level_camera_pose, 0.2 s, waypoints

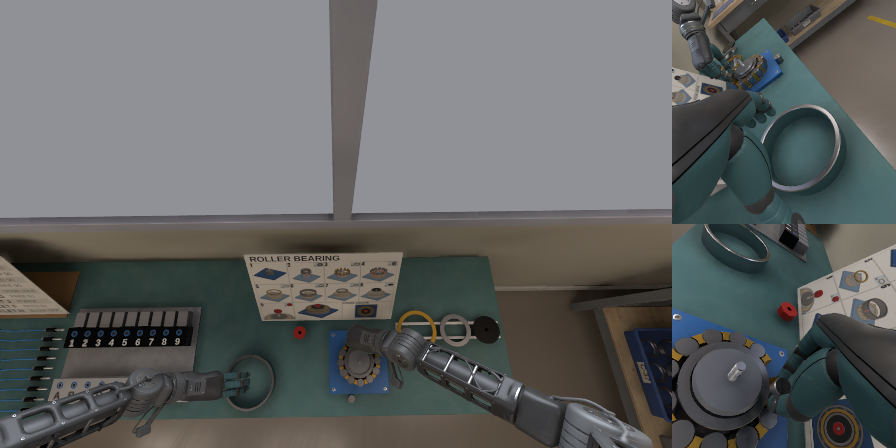R 66 972 -5, -1 100 0, -96 0 28, 10, tips 15 29 124, 15 62 126, 7 45 63, -10 42 56. L -321 933 -117, 0 100 0, -100 0 -2, 96, tips 15 30 113, 21 -123 113, 4 -123 114, -13 -124 111. Base. Head 0 69. Camera 1031, 0 93 36, 100 0 0
R517743249499600500404500528010t500500500i500500500m500500500r500500500 L420733221500600500400500498096t500500500i500500500m500500500r500500500 B500500500 E500500

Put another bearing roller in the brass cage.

R517742249499600500403500525017t500493500i500507500m500500501r500500501
